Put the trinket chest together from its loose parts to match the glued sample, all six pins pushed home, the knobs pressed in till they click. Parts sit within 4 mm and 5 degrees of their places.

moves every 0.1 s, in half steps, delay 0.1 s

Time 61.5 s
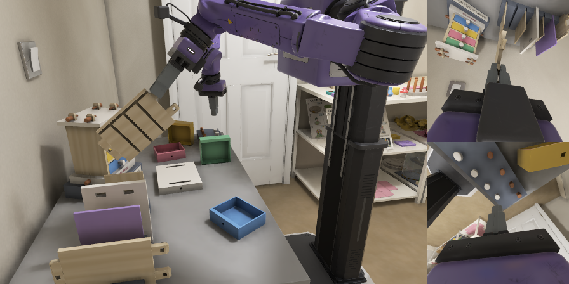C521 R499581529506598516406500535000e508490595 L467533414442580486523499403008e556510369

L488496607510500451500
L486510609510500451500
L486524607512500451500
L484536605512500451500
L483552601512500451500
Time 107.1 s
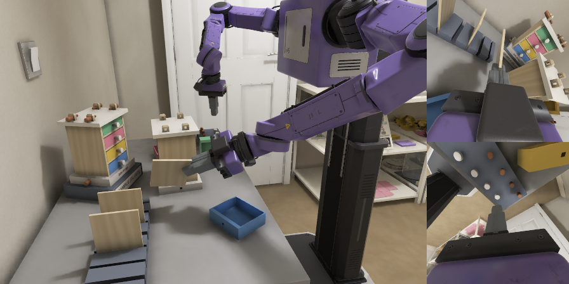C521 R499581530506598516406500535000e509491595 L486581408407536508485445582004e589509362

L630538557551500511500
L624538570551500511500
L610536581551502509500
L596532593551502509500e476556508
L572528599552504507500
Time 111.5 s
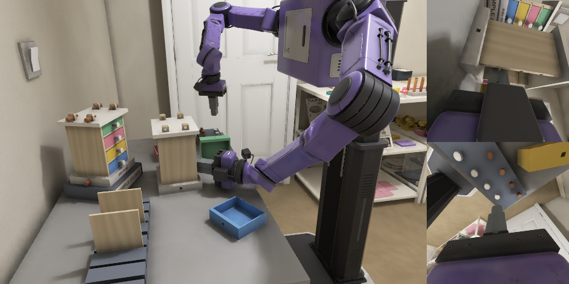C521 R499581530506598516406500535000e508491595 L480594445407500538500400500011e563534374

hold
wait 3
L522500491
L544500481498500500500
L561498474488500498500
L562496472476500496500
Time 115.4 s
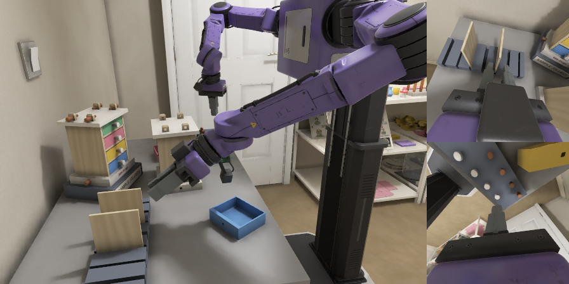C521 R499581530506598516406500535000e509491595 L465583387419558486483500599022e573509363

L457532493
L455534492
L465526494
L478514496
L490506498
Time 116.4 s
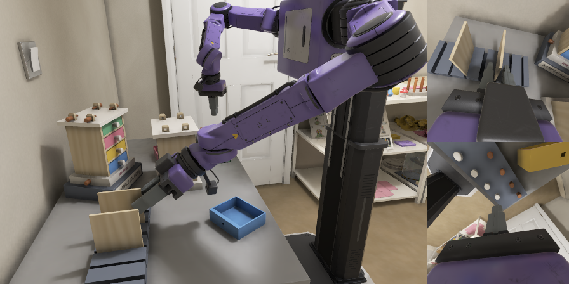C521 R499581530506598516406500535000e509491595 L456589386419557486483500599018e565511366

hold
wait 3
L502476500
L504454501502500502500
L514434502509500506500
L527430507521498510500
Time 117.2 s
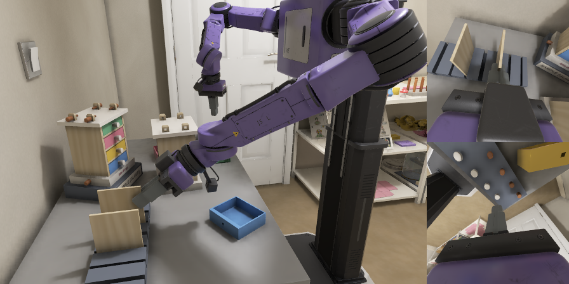C521 R499581529506598516406500535000e509491595 L456585386419557486483499599004e567509365

L542440513532498514500
L556456520542496515500
L566478527546496516500
L575496537548494516500
L585514547548494516500
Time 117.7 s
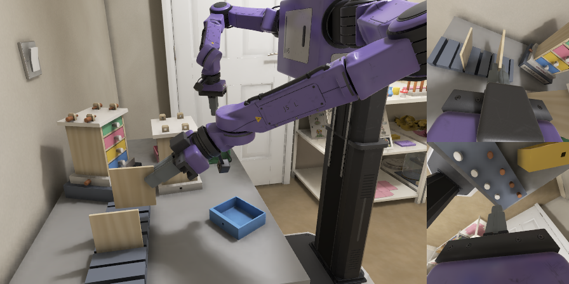C521 R499581529506598516406500535000e509491595 L466576389414552497482474595004e582507362

L594526554550494517500
L603536564550496515500
L612542572548496514500
L616544580549498512500
L618540585547498512500
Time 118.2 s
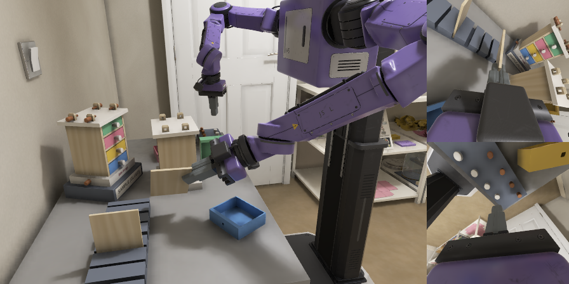C521 R499581529506598516406500535000e509491595 L486582401409541509482443580004e593507362

L617532591547500510500
L614526594547500510500
L609518598549502510500
L599510600549502510500
L580498601551504509500
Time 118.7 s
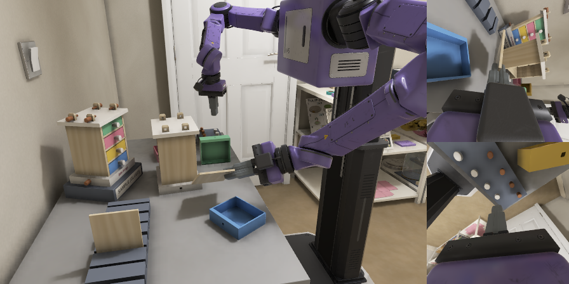C521 R499581530506598516406500535000e509491595 L509588419407530520486419557004e592510362

L560492599551506509500e463544506
L532486597551508509500
L506484594551508511500
L477484589549508510500
L451484583549508510500
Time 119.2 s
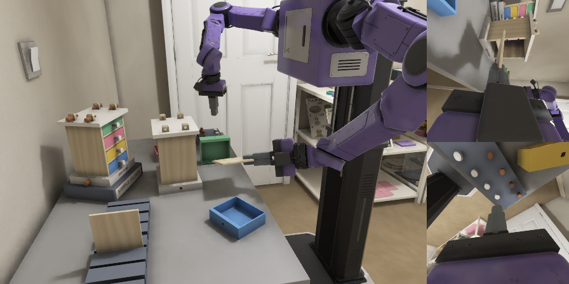C521 R499581530506598516406500535000e508491595 L518586439406514532494404526004e582520364

L429488569541508509500
L422492554533506508500
L438496532521504506500
L461498514
hold
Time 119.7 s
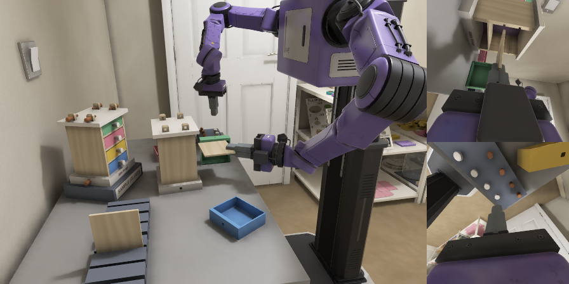C521 R499581530506598516406500535000e508491595 L505585450407500538500400501004e569528369

hold
hold
hold
hold
L492500499
L484500497e502502500
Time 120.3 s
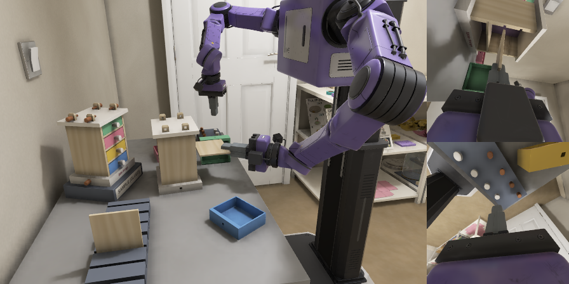C521 R499581530506598516406500535000e508491595 L504584450407500538500400500004e569528369

L476500496
L475500494
L481500495
hold
hold
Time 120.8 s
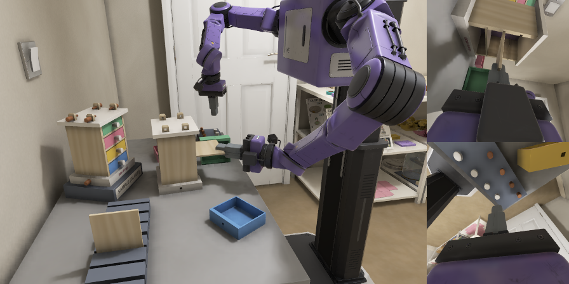C521 R499581530506598516406500535000e508491595 L500584450407500538500400500004e568528369

hold
hold
L471500493
L442500486
L416500480
L412500481
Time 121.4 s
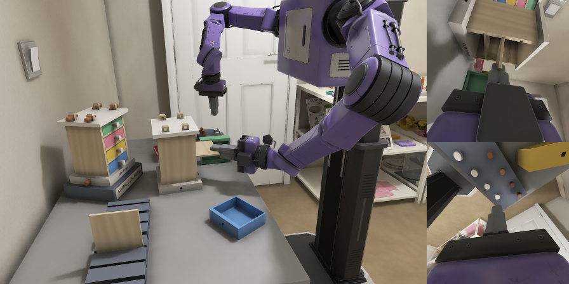C521 R499581530506598516406500535000e508491595 L493584448408500538500400500004e565527370

L422500481
L438500485
L457500489
L473500493
hold
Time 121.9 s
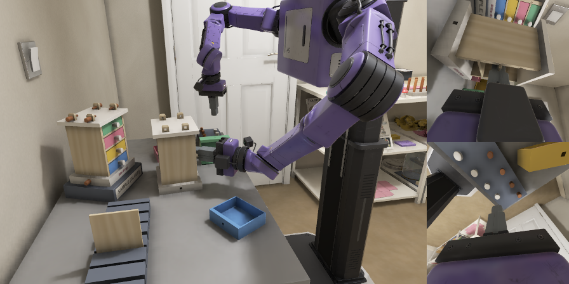C521 R499581530506598516406500535000e508491595 L481584445407500538500400500004e560526371

hold
hold
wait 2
L500500500500500500510
hold
hold
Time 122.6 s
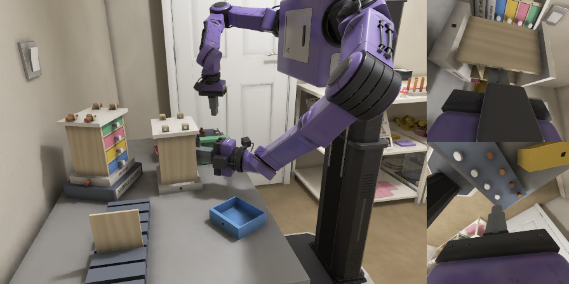C521 R499581530506598516406500535000e508491595 L480584445407500538500400500014e560526371

L500500500
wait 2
L522500490
L546500481498500500500
L564500472490500496500e555484475
L564500470481498493500
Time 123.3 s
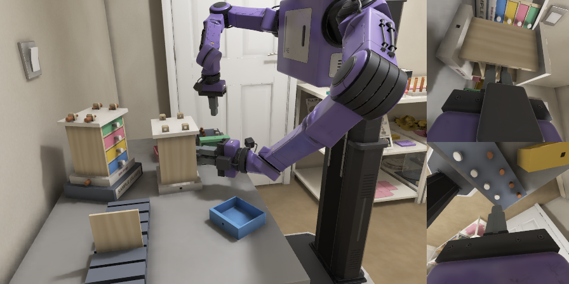C521 R499581530506598516406500535000e508491595 L485585443407501538500400501014e564525369

L548500466469498489500
L531500463460496487508
L514500456454496486500
L503498448452496486500
L496496439452496486500
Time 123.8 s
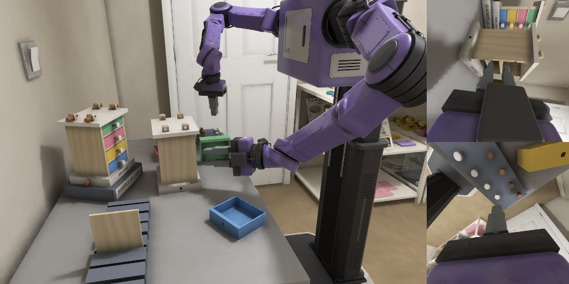C521 R499581530506598516406500535000e509491595 L492585435407518533491404528022e575517364

L489494431451496488500
L485492422451496488500
L480490415449496487500
L477486409449498487500
L474484404449498489500
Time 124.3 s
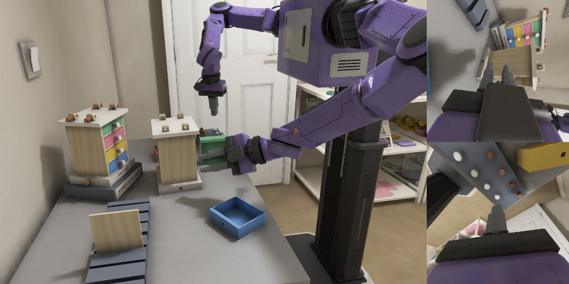C521 R499581530506598516406500535000e509491595 L489583419409536521482421558022e585510362

L473482398449498489500
L471480394449500489500
L470480387449500489500
L471478384451502490500
L473480382451504492500
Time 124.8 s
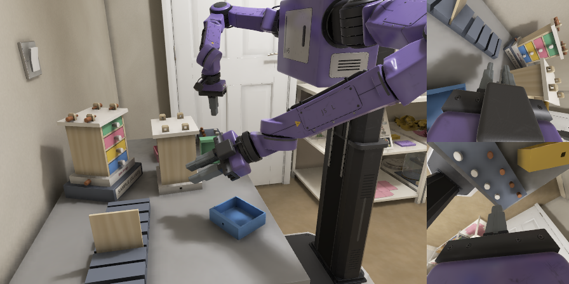C521 R499581530506598516406500535000e509491595 L483579397412547506477447582022e593506362

L475480384449506489500
L476488390449508489500
L473494398449508487500
L464508411452510486500
L458520426454512484500
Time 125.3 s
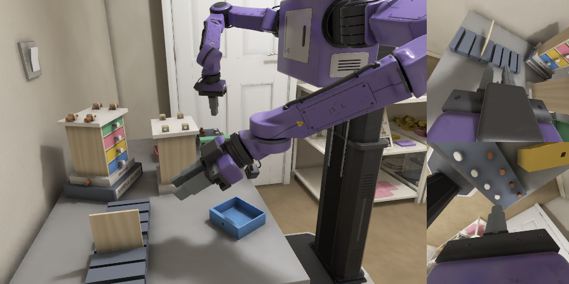C521 R499581530506598516406500535000e509491595 L477577376416554493479480596022e594505362

L448528447462510487500
L447534463471508491500
L459526479483504495500
L475518490490502496500
hold
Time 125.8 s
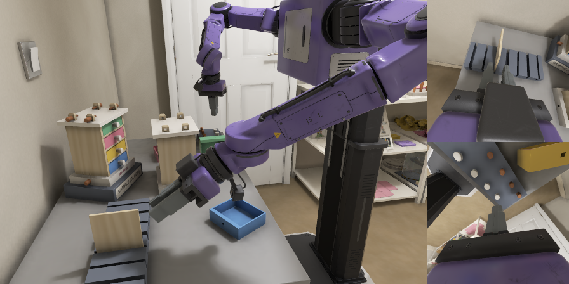C521 R499581529506598516406500535000e509491595 L468583368419557487484500599022e583507362

L496502499
hold
hold
hold
hold
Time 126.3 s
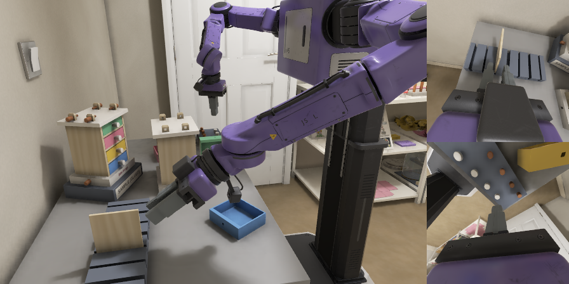C521 R499581530506598516406500535000e509491595 L468583368419557486484500599022e582507362

hold
L486512498
L470522495
L457532493e452522508
L453534492
L464528496
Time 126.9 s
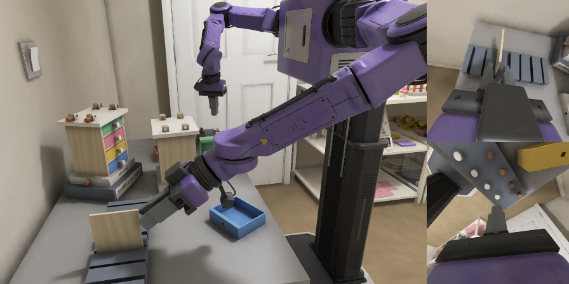C521 R499581529506598516406500535000e509491595 L462587367419557486484500599022e576509363

L478516496
L490506498
hold
hold
hold
L500500500500500500478
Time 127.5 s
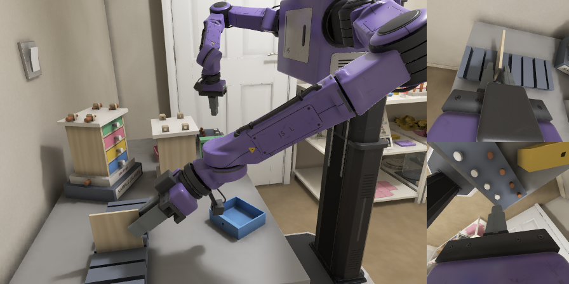C521 R499581530506598516406500535000e508491595 L459589366419557486484500599022e572511364

hold
hold
hold
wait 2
L502476500
L502454500502498502500
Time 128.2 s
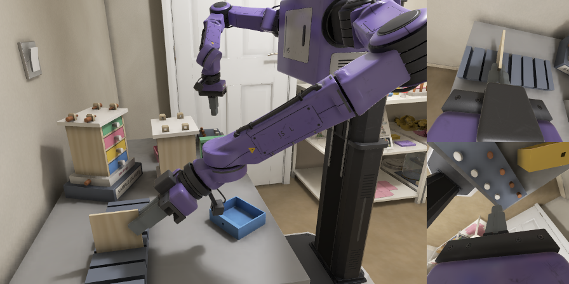C521 R499581529506598516406500535000e508491595 L459589366419557486484500599004e573511364

L506430499505494509500
L510424500509490518500
L522432504516486527500
L531448509521482534500
L541468521527482535500
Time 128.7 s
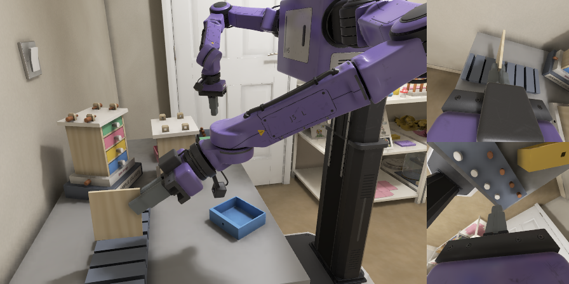C521 R499581530506598516406500535000e508491595 L462576367414548484477491597004e581508362

L547482532532482536500
L553498545537484533500
L560508555539486531500
L568520566542488527500
L575526573544488526500
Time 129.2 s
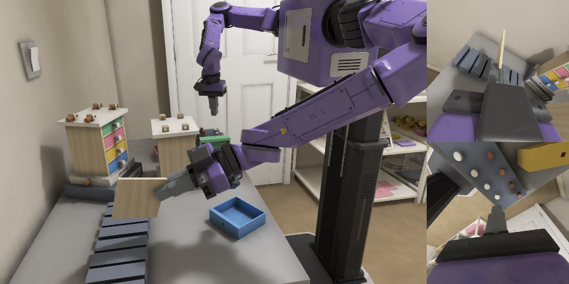C521 R499581530506598516406500535000e508491595 L473575375407532483471462588004e588507362

L581532583545488522500
L586536590547490520500
L589538598548492516500
L592540603548494514500
L593540609547496512500
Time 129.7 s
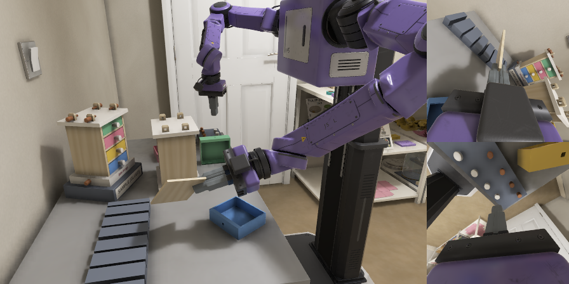C521 R499581530506598516406500535000e508491595 L490582393404525486472433569004e589510362

L593538611547498510500
L590534615547502508500
L588528618545506508500e478548510
L585522624546510506500e480552513
L580514629546514506500e479554515
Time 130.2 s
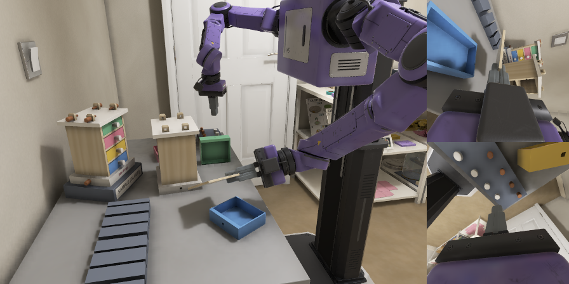C521 R499581530506598516406500535000e508491595 L509589416403522495478413544004e584518364

L565500629546518506500e479550515
L550488624545522508500
L527474614543526509500
L505462602538530513500
L475448587536534514500
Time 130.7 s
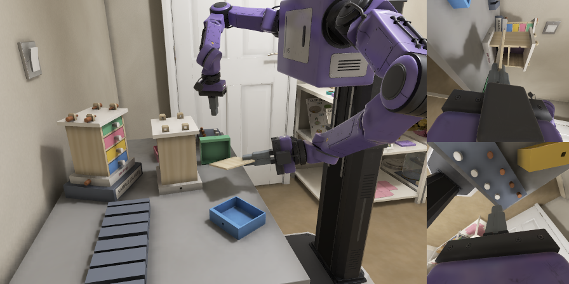C521 R499581530506598516406500535000e509491595 L518587441402516515487402517004e580526366

L452440571532536517500
L433438549528532517500
L426446528520526515500
L441464512512516510500
L463482502
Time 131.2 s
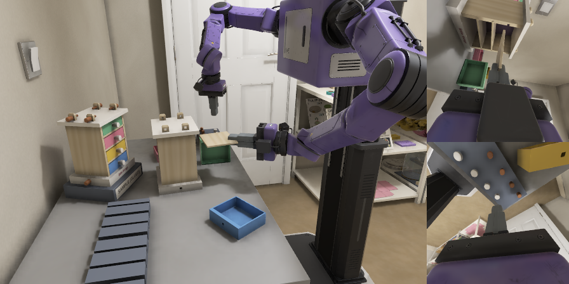C521 R499581530506598516406500535000e509491595 L506576451407501536500400501004e574524366

L484494499
hold
hold
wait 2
L492500499
L484500497
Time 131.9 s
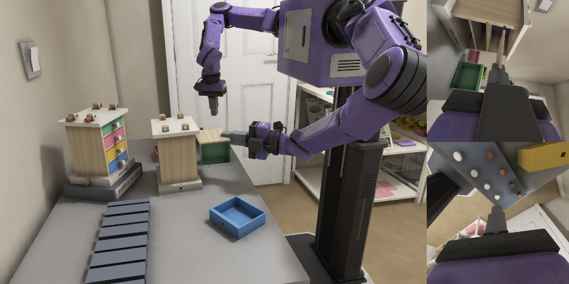C521 R499581530506598516406500535000e509491595 L504575450407500537500400500004e574524366

L474498496
L472498495
L478500496
hold
hold
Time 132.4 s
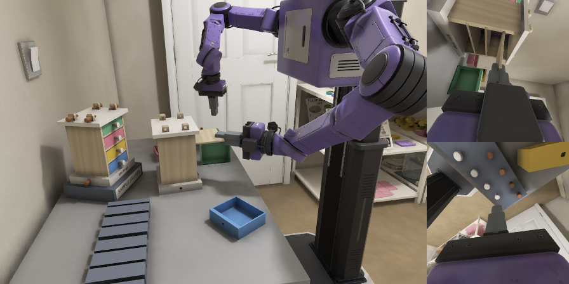C521 R499581530506598516406500535000e509491595 L499575450407500538500400500004e572523367

hold
hold
L471498493e498502502
L443500486
L418500480
L412500479
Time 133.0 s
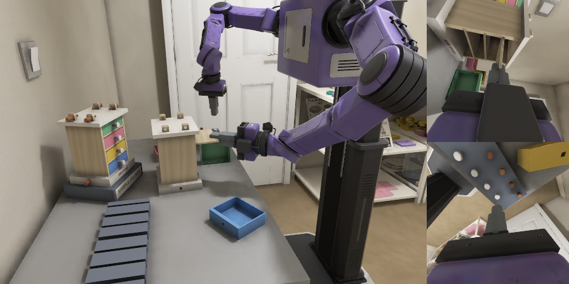C521 R499581530506598516406500535000e509491595 L493575448407500538500400500004e570523367

L420500480
L438498485
L457500489
L475500494
hold
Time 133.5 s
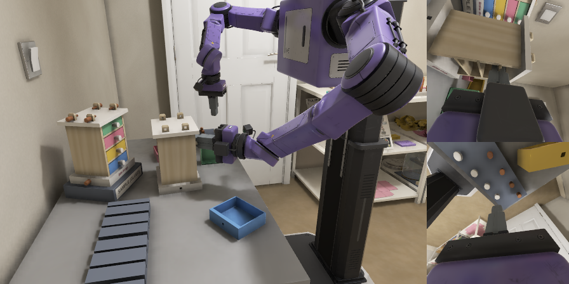C521 R499581530506598516406500535000e509491595 L480575445407500538500400500004e565523368

hold
hold
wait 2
L500500500500500500510
hold
hold
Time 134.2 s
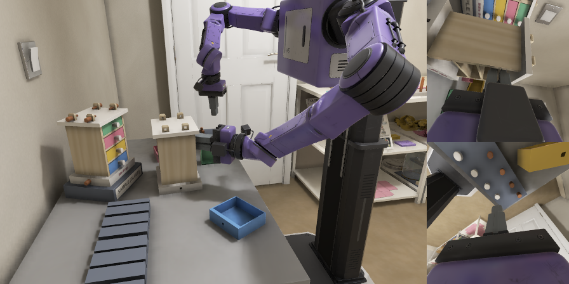C521 R499581530506598516406500535000e509491595 L480575445407500537500400500014e565523368

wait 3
R498510500502500500532 L520498491
R498522498 L541500483
R500536500 L562502470501498496500
R502540500498500500500 L569504461504494490500
R502534500 L559508449507488481500
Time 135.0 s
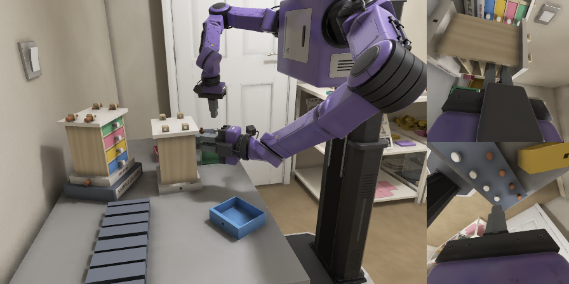C521 R499585529506598517406500535000e507493594 L486575442407501537499400500014e571520366

R502524500 L543510438509482473500
L518510430510478467500
L494506426512476464500
L471500422512474464500
L453494419512474464500
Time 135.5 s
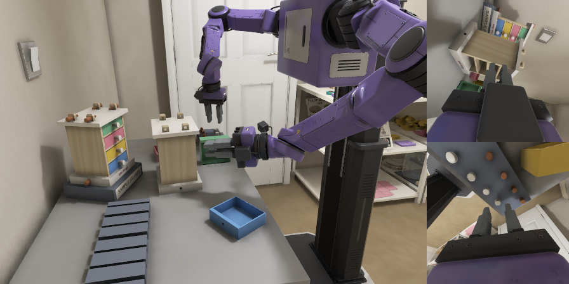C521 R499589529506598516406500535032e507494593 L492577429405518525480402492014e582513363

L435486414512474464500
L424478412512476466500
L416468411511478469500
L412462410511480473500
L411454412508482479500
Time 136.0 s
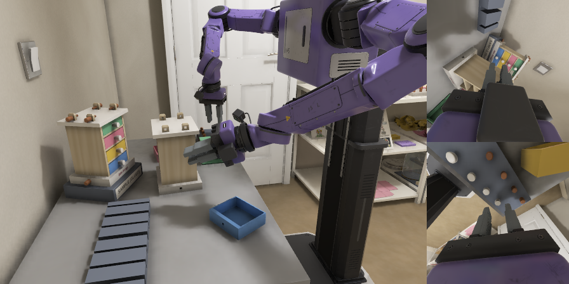C521 R499589529506599516406500535032e507494593 L478573412408538511460411480014e585508362

L416454419507486483500
L441464443504490489500
L467480468
hold
hold
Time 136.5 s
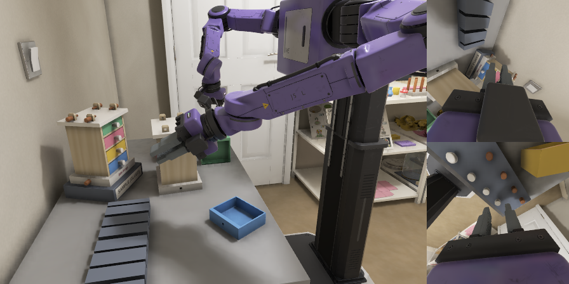C521 R499589529506599516406500535032e507494593 L465566399412547506453416473014e582506362

hold
hold
R500518502
R502538502
R501554504
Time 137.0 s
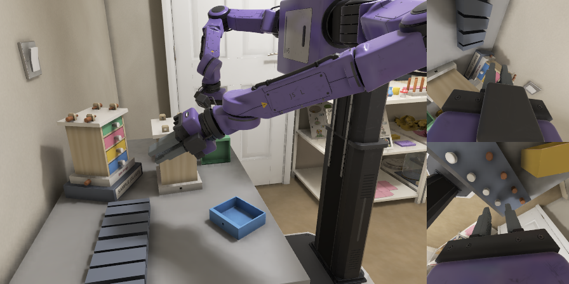C521 R499591530506599516406500535032e507496593 L465566399412547506453416473014e582506362

R501556504
R501544504
R502528502
hold
hold
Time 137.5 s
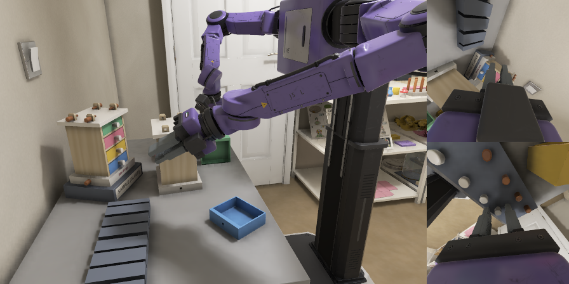C521 R499599530506598516406500535032e505500591 L465566399412547506453416473014e582506362

hold
R500500500500500500468
hold
hold
hold
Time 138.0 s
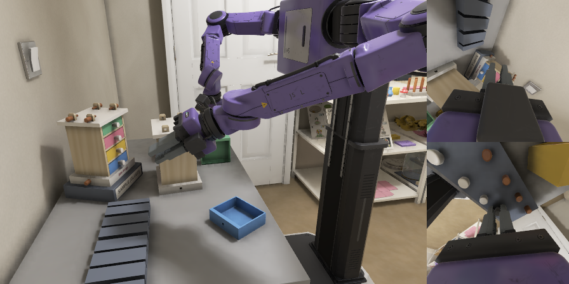C521 R499599530506598516406500535014e505500591 L465566399412547506453416473014e582506362

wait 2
R498474500
R490446498
R469416493502500502500
R443402486
R418402480
R398414477502498500500
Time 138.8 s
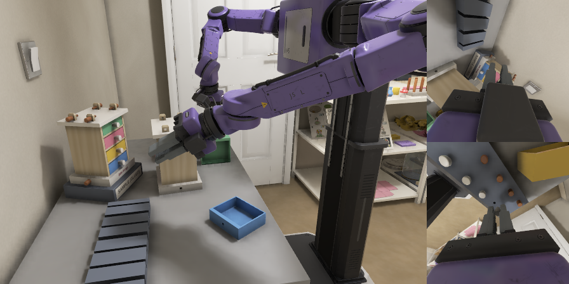C521 R494586529505598517406499535014e506492592 L465566399412547506453416473014e582506362

R383436472
R375460471500500498500
R385494472
R406522478498502500500
R440530486
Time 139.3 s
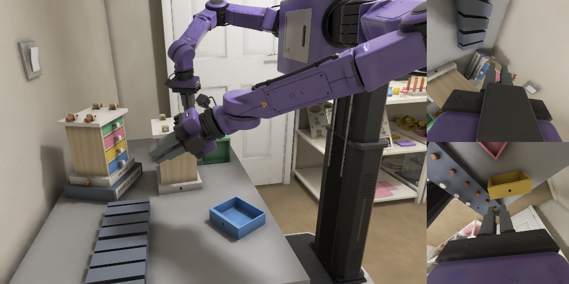C521 R471577524507598517406500535014e502489581 L465566399412547506453416473014e582506362

R468524495
R490512498
R500506502
hold
hold
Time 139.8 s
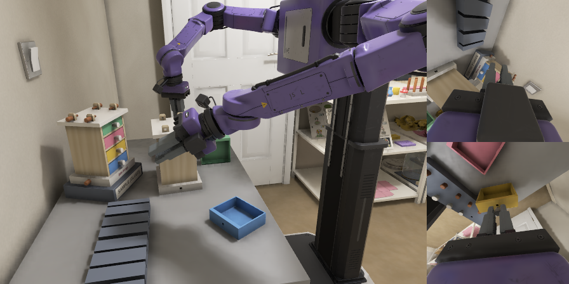C521 R465580522506598516406500535014e501492579 L465566399412547506453416473014e582506362

hold
hold
R502504500
R502510500
R502514500
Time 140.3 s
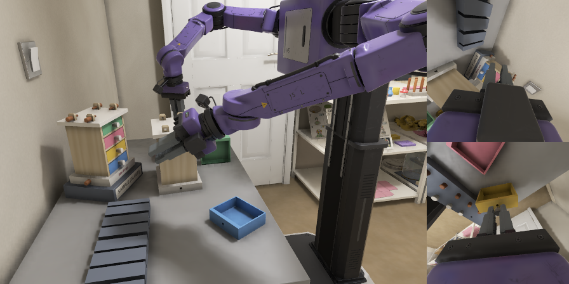C521 R466581522506598516406500535014e501492579 L465566399412547506453416473014e582506362

R500516500
R500518500
R500520500
R502520502
R502520502
